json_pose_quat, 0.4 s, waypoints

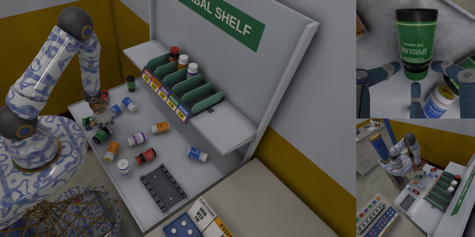R 359 123 774, 15 7 -99, 9 99 8, 48, tips 0 -37 146, 33 19 147, -18 11 147. Base. Camera 142 -658 1728, 42 50 -76, 81 -59 5
{"arm": {"position": [0.359, 0.123, 0.774], "rotation": [0.075, 0.047, 0.995, 0.037], "gripper": 0.048, "thumb": [0.000, -0.037, 0.146], "index": [0.033, 0.019, 0.147], "middle": [-0.018, 0.011, 0.147]}, "base": [0.000, 0.000, 0.000]}

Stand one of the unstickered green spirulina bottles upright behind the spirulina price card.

{"arm": {"position": [0.359, 0.124, 0.771], "rotation": [0.078, 0.048, 0.995, 0.041], "gripper": 0.047, "thumb": [0.000, -0.036, 0.147], "index": [0.032, 0.018, 0.147]}}
